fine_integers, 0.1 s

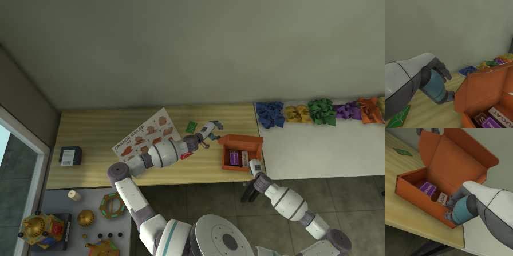R 675 -100 866, 19 6 -98, 95 25 20, 0, tips 23 50 153, 32 68 154, 6 66 154. L 811 159 988, 33 -56 -76, -93 -4 -37, 39, tips 21 -28 153, 30 -88 154, 6 -88 154. Base. Camera -18 67 2578, 45 15 -88, 29 -96 -1
67496,-9983,86621,18379,23917,2455,0,2251,5015,15266,3233,6767,15426,588,6632,15429,81139,15910,98833,19154,-20666,10135,3871,2120,-2841,15321,2965,-8753,15441,580,-8752,15448,0,0,0

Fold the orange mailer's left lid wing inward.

67385,-9926,85981,18369,23982,2410,0,2484,7620,14162,2915,4769,14521,617,5516,14859,81219,15851,98732,19159,-20661,10128,3868,2135,-2826,15362,2963,-8721,15500,574,-8831,15417,9,8,-2
